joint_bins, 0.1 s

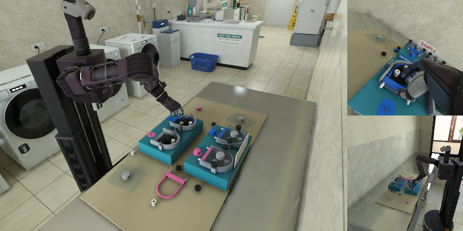R joints 108 8 -128 119 51 -75 153, 461 26 114, 13 19 -97, 91 -41 4, 28, tips 12 19 104, 20 60 106, 5 60 105, -9 34 54, -18 33 48. Torso joints 738. Base. Camera 605 -854 691, -15 82 -55, 99 15 -5

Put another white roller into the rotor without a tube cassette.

139 147 121 140 119 143 109 96 128 128 128 128 128 128 128 128 128 128 128 128 128 128 128 128 128 128 128
